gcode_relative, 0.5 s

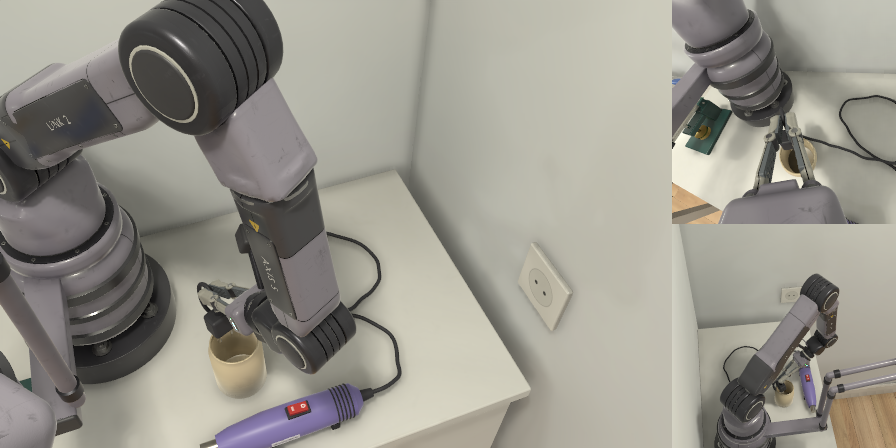R 154 -139 177, -36 76 -54, 91 42 0, 5. Camera 129 -602 810, 23 61 -76, 94 -35 0

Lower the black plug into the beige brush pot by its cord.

G91 G1 X6.2 Y-13.6 Z-29.2 A4.7 B2.1 C3.7 S0.0
